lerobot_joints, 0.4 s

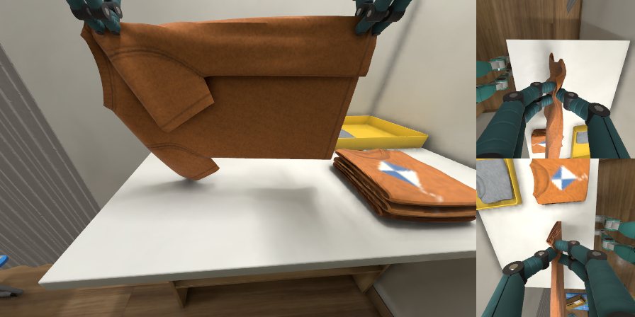R joints 107 64 -74 96 103 -93 -125, 493 -187 1114, 12 0 -99, -99 -1 -12, 0, tips 0 -6 143, 12 7 145, -12 7 145. L joints 117 65 -89 96 -71 86 55, 493 185 1116, 13 -1 -99, 99 1 13, 0, tips 0 8 143, 12 -8 145, -12 -10 146. Torso joints 480. Base. Head 0 30. Camera 199 0 1060, 87 0 -50, 0 -100 0
{"right_j1.pos": 106.8, "right_j2.pos": 63.9, "right_j3.pos": -73.8, "right_j4.pos": 95.7, "right_j5.pos": 102.7, "right_j6.pos": -93.4, "right_j7.pos": -124.8, "right_grip.pos": 0, "right_thumb_x.pos": 0.0, "right_thumb_y.pos": -5.8, "right_thumb_z.pos": 142.6, "right_index_x.pos": 11.5, "right_index_y.pos": 6.7, "right_index_z.pos": 144.7, "right_middle_x.pos": -11.5, "right_middle_y.pos": 7.2, "right_middle_z.pos": 144.6, "left_j1.pos": 117.1, "left_j2.pos": 65.0, "left_j3.pos": -88.5, "left_j4.pos": 95.9, "left_j5.pos": -71.1, "left_j6.pos": 85.5, "left_j7.pos": 54.6, "left_grip.pos": 0, "left_thumb_x.pos": 0.0, "left_thumb_y.pos": 8.3, "left_thumb_z.pos": 143.4, "left_index_x.pos": 11.5, "left_index_y.pos": -8.4, "left_index_z.pos": 145.2, "left_middle_x.pos": -11.5, "left_middle_y.pos": -9.7, "left_middle_z.pos": 145.7, "t1.pos": 480.2, "forward.pos": 0.0, "left.pos": 0.0, "turn_left.pos": 0.0, "pan.pos": 0.0, "tilt.pos": 30.0}

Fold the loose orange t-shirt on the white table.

{"right_j1.pos": 108.3, "right_j2.pos": 66.5, "right_j3.pos": -72.1, "right_j4.pos": 100.1, "right_j5.pos": 104.2, "right_j6.pos": -94.9, "right_j7.pos": -122.0, "right_grip.pos": 0, "right_thumb_x.pos": 0.0, "right_thumb_y.pos": 11.5, "right_thumb_z.pos": 132.7, "right_index_x.pos": 11.5, "right_index_y.pos": -8.1, "right_index_z.pos": 137.5, "right_middle_x.pos": -11.5, "right_middle_y.pos": -7.1, "right_middle_z.pos": 137.8, "left_j1.pos": 119.3, "left_j2.pos": 67.9, "left_j3.pos": -87.3, "left_j4.pos": 100.6, "left_j5.pos": -70.2, "left_j6.pos": 86.8, "left_j7.pos": 57.3, "left_grip.pos": 0, "left_thumb_x.pos": 0.0, "left_thumb_y.pos": -11.8, "left_thumb_z.pos": 132.3, "left_index_x.pos": 11.5, "left_index_y.pos": 7.3, "left_index_z.pos": 138.0, "left_middle_x.pos": -11.5, "left_middle_y.pos": 6.8, "left_middle_z.pos": 138.2, "t1.pos": 480.2, "forward.pos": 0.0, "left.pos": 0.0, "turn_left.pos": 0.0, "pan.pos": 0.0, "tilt.pos": 30.0}
